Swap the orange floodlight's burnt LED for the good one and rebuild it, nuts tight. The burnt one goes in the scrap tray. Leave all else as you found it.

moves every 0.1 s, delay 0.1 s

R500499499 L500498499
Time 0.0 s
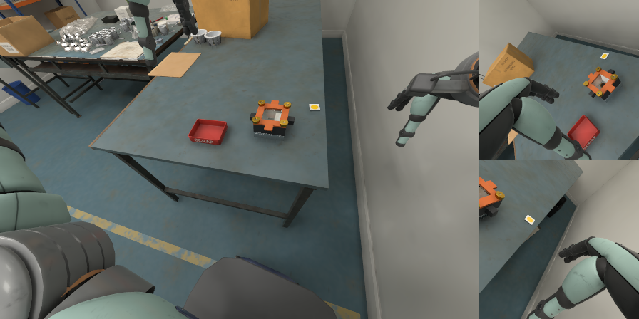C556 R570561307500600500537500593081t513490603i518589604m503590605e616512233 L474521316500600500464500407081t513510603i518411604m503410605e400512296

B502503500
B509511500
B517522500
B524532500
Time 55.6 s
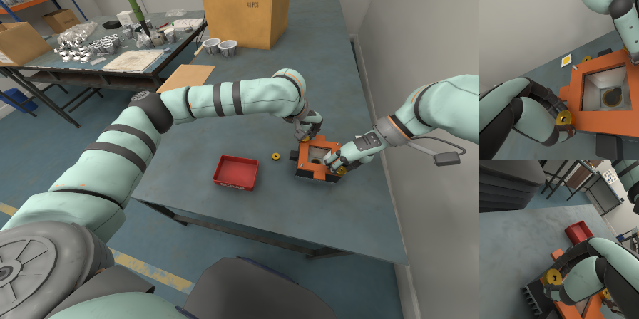C556 R556595302501600500402501478020t512524604i518557605m503556604e615549247 L540595330500600499420500440019t512476604i518445605m503445605e446554320

R499498499500496501500t500499500i500501500m500501500 L499498500501495500500t500501500i500499500m500499500
R499496499500526500500t500499500i500501500m500502500 L499496499500526501500i499498500m500498500
R499495499500548499500t500499500i500502500m500502500 L498494499500549501500t500501500i499498500m500497500
R499495499501556500500t500498500i500503500m500503500 L498495499500557500500t499502500i500498500m500497500
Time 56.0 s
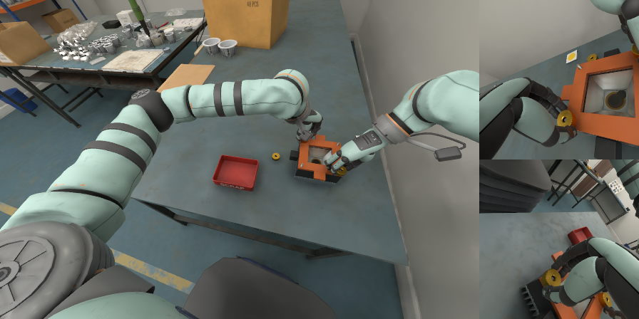C556 R556595302501600499400501509024t512522604i518559605m503557604e618548241 L539595330499600500406499467024t513478604i518441605m503442605e444554320

R499497499501557500500t500493500i500506500m500506500 L499497500500558499500t500506500i500495500m500494500
R499498499501556500500t501493500m500505501 L500498500499556499500t500506500i500494500
R499498499501553501500i500503500m500504501 L499498500499553499500t500505500
R498498500501547501500 L499498499500547499500i500498500m501498500
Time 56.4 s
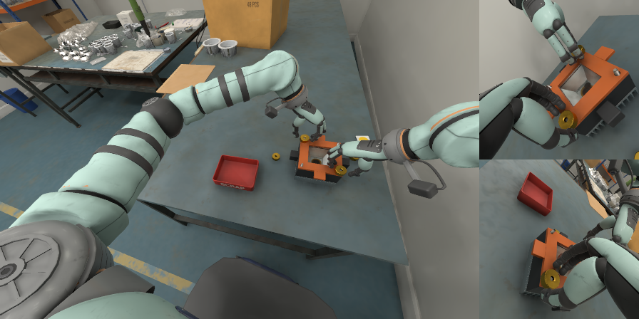C556 R556594302501600499433501574035t512516604i518564605m503562605e623541234 L539594331499600500409499541034t512483604i518436605m503437605e449558320

R499498500501541501500t500504500i500498500m500498500 L500498498500541499500t500497500i500503500m501502500
R499499500501533501500t500510500i500493500m500492500 L499501499500532500500t500491500i500509500m501508500
R499502500500524500500t500512500i500489500m500489500 L499503499501523500500t500489500i500512500m500512500
R499502500500513500500t500503500i500496500m500498500 L499501499501513500500t500497500i500502500m500501500
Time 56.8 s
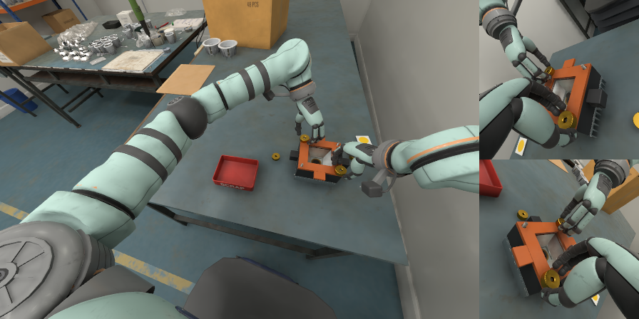C556 R556595302500600500487500599024t512521605i518558605m503557605e620539237 L539595331500600500448501586023t512478604i518442606m504443605e466557316

Rt501505498i500498499m500501499 Lt501492498i500504498m500501499
Rt502513496i499496498m500500498 Lt502484495i500508497m500502498
R499499500500498500500t502516496i499493498m500497499 L499499499500497500500t502480494i500512497m500505498
R499499499499480500500t502517495i500492498m500496499 L499499498500479500500i499511497
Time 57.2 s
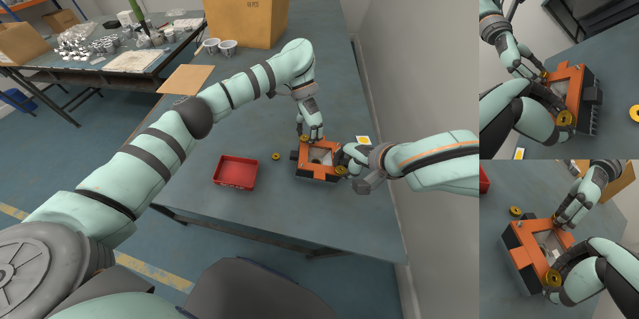C556 R556596302500600500490500600022t512522604i518556604m503557604e620539238 L539595331500600500451500587021t513477604i518443605m504443605e468557316

R499499499499458500500t503517495i500492498 L499499498500458501500t501481494i499512497m500506499
R499498500500449500500t502518494i500488497m501495499 L499499499500450500500t502481494
R499498500501449501500 L500499499500449499500
R499499500501448501500 L500499500500448499500
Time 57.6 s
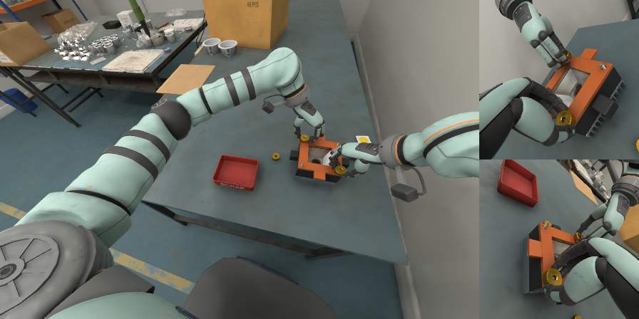C555 R556596302501600499435501576020t512524604i518557605m503556604e623540234 L539595330499600500410499543020t512477604i518444605m503444605e453560319

R499499500500444500500m500494498 L499499500500445500500
R499499499500442500500 L499499500500442500500
R499499499500441501500 L500499500500442500500
R499498499500453501500t501510497i499493498m500497499 L500499500500453499500t501490497i499507498m500503499
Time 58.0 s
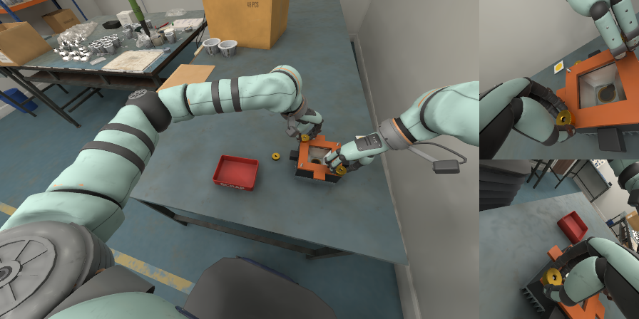C556 R556596302500600500401500490020t512524604i518557605m503555604e616548245 L539595330499600500413499450020t512476604i518444605m503444605e445552320

R499498499500477500500t500501500i500499500m501500500 L499499500501476499500t500499500i500501500m500501500
R499498499500494499500t500499500i500501500m501501500 Lt500501500i500499500m500499500
Rt500499500i500502500m500502500 L499499500t500501500i500498500m500498500
Rt500499500i500502500m500502500 Lt500501500i500498500m500497500
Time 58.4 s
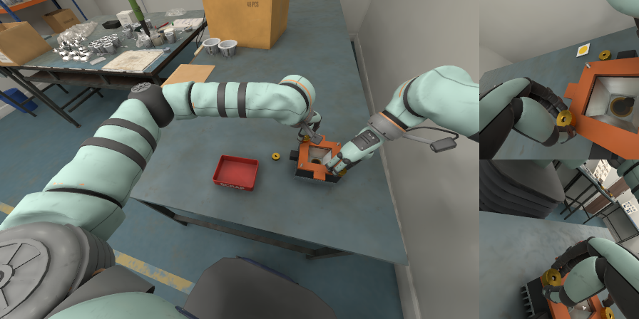C556 R556595302500600500405500469024t512522604i518558605m504557605e613549249 L539595330500600500426500433023t512478604i518442605m503442605e447550320

Rt500498500i500503500m500503500 Lt500502500i500497500m500497500
Rt500493500i500505500m500506500 Lt500507500i500494500m500494500
Rt501493500 Lt500507500
Rt501495500
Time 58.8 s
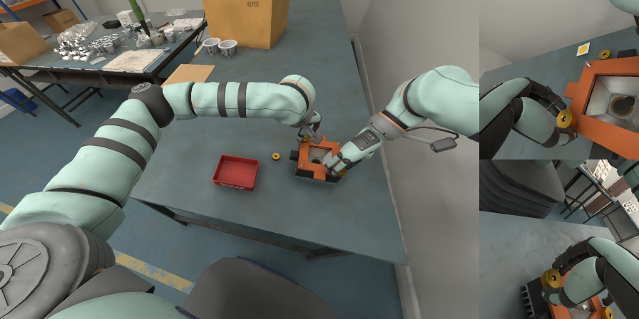C556 R556595302500600500405500469031t512518604i518562605m504561605e613549249 L539595330500600500425500433031t512482604i518438605m503438605e447550320

R500499499500501500500 L500498499500501500500t501502500
R500497499500518500500 L499496499499518500500
R499495499500542499500m500501500e518491474 L499495499499542500500
R499495498501554499500e520484468 L499495499500554500500
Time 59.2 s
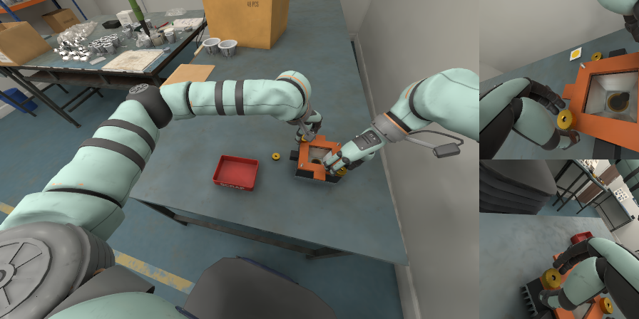C556 R556595302501600499400501500036t513515604i518564605m503563605e617547243 L539595330499600499409499459037t513485604i518436605m503436605e444552320

R499496498501557500500e516480471 L499496499501557499500
R499498499501556501500 L499497499500556499500
R499499500501553501500 L499498500500553499500
R499498500500548501500 L499499500500549499500
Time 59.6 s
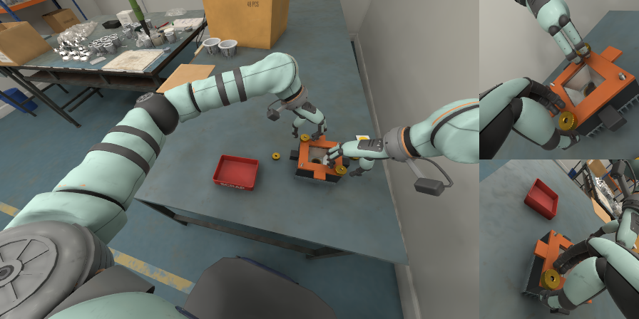C556 R556594302501600500434501575037t513515604i518564605m503564605e622537233 L539594330500600500409499541037t513485604i518436605m503436605e450557320

R499497499500543501500 L499499499500544500500
R499499500501537500500t500505500i500496500m500496500 L500499498500537500500t500495500i500505500m500505500
R499501500501528500500t500510500i500490500m500490500 L500501498500527500500t500489500i500511500m500511500
R498502499500518500500t500511500i500489500m500489500 L499502499501517500500t500490500m500510500
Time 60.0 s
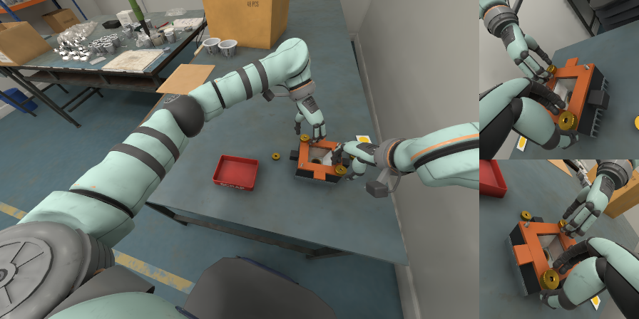C556 R556594302500600500479500598033t513517604i518562605m503562605e621536236 L539594330500600499442501581033t513483604i518438605m503438605e462556318

R498501499500509500500t500501500i500499500m500500501 L498501499501508500500t500494499i500503499m500502499
Rt501506499i500498499m500502500 Lt501489497i499506498m501501499
Rt502514496i499493497m500500498 L499499499t501482494i499510496m501503498
R500499500500489500500t502518495i499490497m500496498 L500499499500489501500t502481494i499511497m501505498
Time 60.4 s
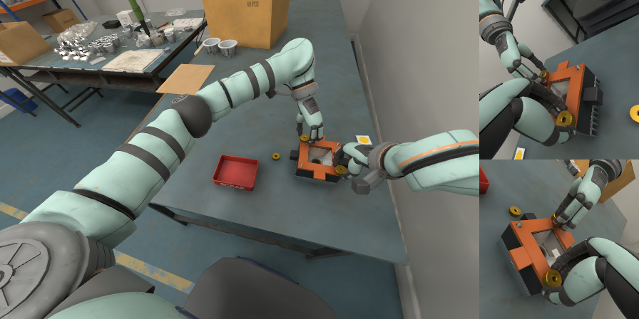C556 R556595302500600500491500600023t512522604i518556605m503558605e620536238 L539595330500600500451500587021t513477604i518444605m504444605e468556316

R500499499499468500500 L500498498500468501500t502481494i499512496m500506498
R500498499499452500500t501519494i500489497m500495499 L499498498501453500500
R500498500501448500500i500488497 L499498499500449499500
R500498500501449501500e500520504 L500498499500449499500
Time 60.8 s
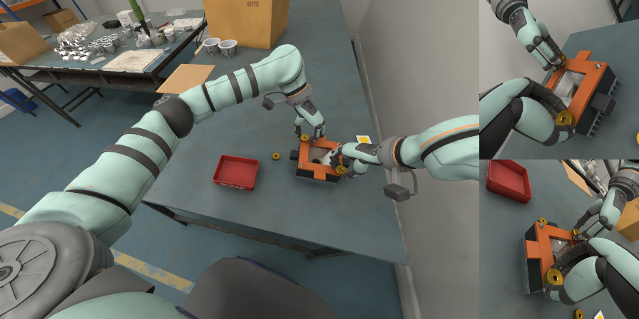C556 R556595301501600498443502582020t513524604i518556605m503556604e622536234 L539595330499600501414499551020t513476604i518444605m503444605e456558319

R500498500500446501500 L500499500500446500500
R500499500500443501500i499487496 L500499500500444499500
R499498500500442501500 L499499499500443499500
R499498500500444501500t501513496i499489497 L500499500500444499500t501485496i500510498m500504499
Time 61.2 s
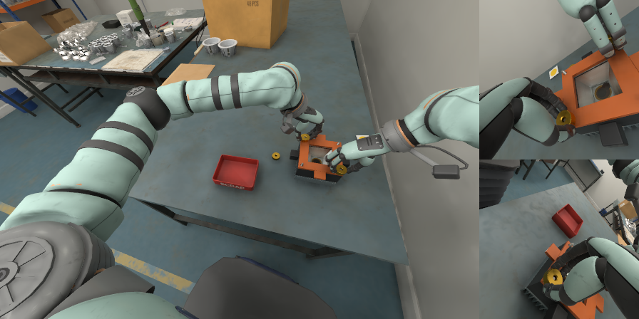C556 R556595301501600500400501501020t513524604i517556605m503556604e618546243 L539595330499600500408499460019t513476604i517444605m503444605e444550321

R499498500500464501500t500505499i500496499m500498500 L500498500500464499500t501495498i500504499m500502499
R499498499500490500500t500499500i501501500m500501500 L499498500500490499500t500501500i500499500m500499500
R499496499500521499500i501502500m500502500 L499497499500520500500t500501500
R499495499500546499500t500499500i500502500m500502500 L498495499500545501500t500501500i500498500m500498500
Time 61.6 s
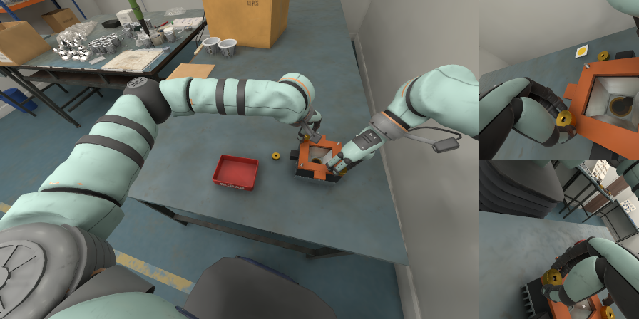C556 R556595301500600500401500484023t513522604i518558605m503557605e616547246 L539595330500600500416500445023t513478604i518443605m503443605e445548320

R499495499500556499500t500499500i500502500m500503500 L498494499500555501500t500502500i500498500m500498500
R499497499500558500500t500495500i500505500m500505500e514478473 L499496500500557500500t500506500i500495500m500495500
R499498499501556500500t500493500i500505500m500505500 L499498500500555499500t500507500i500494500m500494500
R499498499501552500500m500504500 L499499500500553499500i500496500
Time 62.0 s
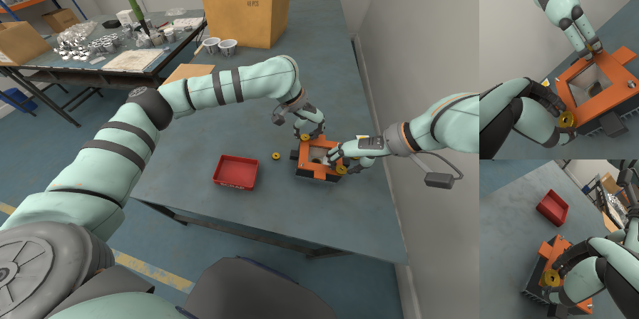C556 R556594302501600499423502564031t513518604i518562605m503561605e622539234 L539594330499600500403499526032t513482604i518438605m503438605e447554320

R498498499501547501500 L499499499499548499500
R499498500501542501500t500501500i499500500 L500498499500543499500t500499500m501500500
R499499500501535501500t500508500i500494500m501494500 L500500499501535500500t500492500i500506500m501506500
R499502500501527500500t500512500i500488500m501489500 L499502498501526500500t500488500i500511500m500511500
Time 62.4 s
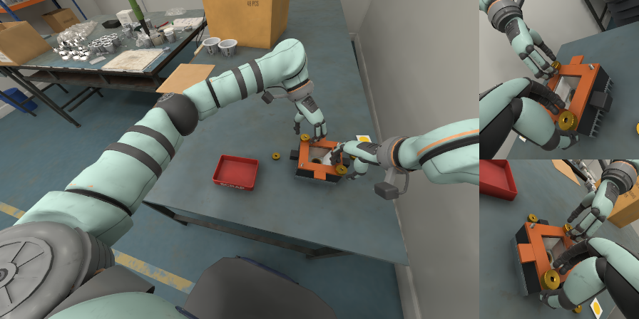C556 R556594301500600500477500597033t513517604i518563605m503562605e621535236 L539594330500600500440500580034t513483604i518437605m504437605e463555318

R498502500500516500500 L499502498500515500500i500511500m500511500
R498500499500507500500t500504499i500498499m500501500 L499500499500506501500t500498500i500501500m500499500
R499499499t502511497i499497498m500502499 L499499499t501492497i500502498m500498499
R499499499500499500500t503518494i499492496m500499498 Lt501483494i499506497m500501498
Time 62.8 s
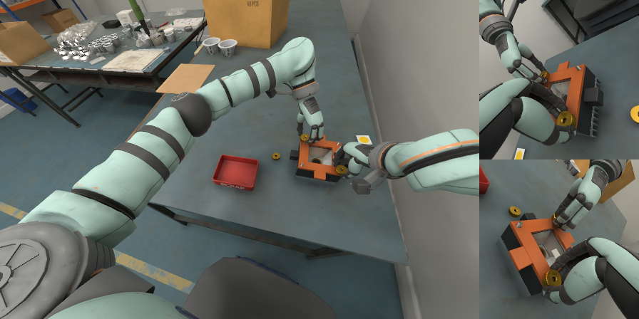C556 R556595302500600500492500600022t512522604i518557605m504557605e620536238 L539595330500600499452500587023t513478605i518444605m503442605e468555316

R499499500500485500500i499490497 L499499499501485500500t501482494i499509497m500504498
R499499500499464500500t503519494i500488497m500495499 L499498498501463500500t501482494i499510497m500506498
R499499499499451500500 L499498498500451500500m500505499
R500498500501448501500t502518494 L500498499500449499500t502482494i500511497
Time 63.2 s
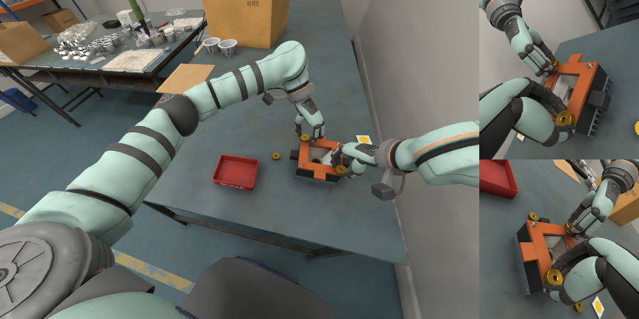C556 R556595301501600498448502585019t513524604i518556605m503556604e622536234 L539595330499600500417499556020t512476604i518444604m503444604e454557319

R500498501501448501500e499522506 L500498499500448499500
R500499500500446501500 L500498499500446499500
R500499500500443501500 L500499499500444499500
R499498500500441501500 L500499499499442499500
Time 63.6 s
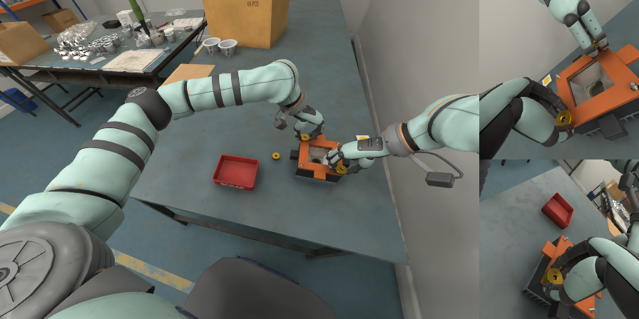C556 R557595302501600500402501519019t513525604i518557605m503556604e620545240 L539595330499600500403499477019t512476603i519444604m503443604e443550320

R499498499500446501500t501512497i499491498m500497499 L500498500500447499500t502488497i499507498m500504499
R499498499500469501500t500503499i500497499m500499499 L500498501501469499500t501497500i500502500m500501500
R499498499500496500500t500499500i500501500m500501500 L499497500500496500500t500501500i500499500m500499500
R498496499500526499500t500499500i500502500m500502500 L499496499499526501500t500501500i500498500m500498500
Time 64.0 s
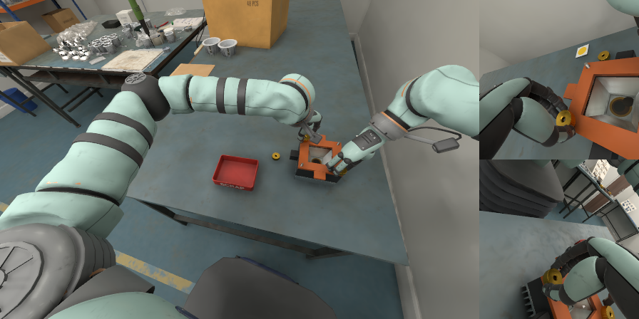C556 R556595301500600500404500473022t513523604i519558605m503557604e614548248 L539595330500600500423500436021t512477604i519443605m503443605e447546320

R499494499500549499500t500499500i500502500m500502500 L499495499500548501500t500501500i500498500m500498500
R499495499500557500500t500499500i500503500m500503500 L499495500500556499500t500502500i500498500m500497500
R499497499501557500500t500494500i500505500m500506500 L499496500500557499500t500507500i500495500m500495500
R499498499501554500500t500493500m500505501 L499498500500555499500i499495500
